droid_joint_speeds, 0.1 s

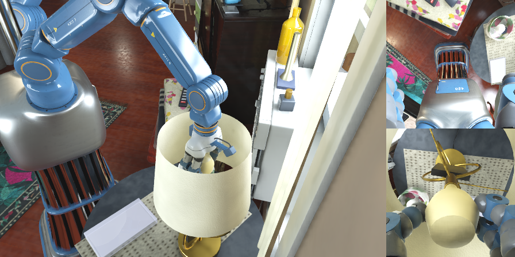R joints 22 38 -48 86 22 50 94, 322 -602 434, 0 0 -100, -96 -26 0, 49, tips 0 -36 115, 16 35 117, -16 35 117. L joints -36 30 -6 85 -15 77 125, 448 -5 668, 0 0 -100, 0 -100 0, 115, tips 0 72 116, 15 -71 117, -15 -71 117. Torso joints 273. Camera 21 -1048 1001, 39 66 -64, 86 -50 1

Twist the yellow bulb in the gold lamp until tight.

[-0.12, 0.08, -0.22, 0.01, 0.20, 0.04, 0.80, 0.70, 0.000, 0.011, 0.001, -0.007, -0.017, 0.005, -0.001, -0.015, -0.004, 0.00, 0.00, 0.00, 0.00, 0.00, 0.00, 0.00, 0.00, 0.000, 0.000, 0.000, 0.000, 0.000, 0.000, 0.000, 0.000, 0.000, 0.000]
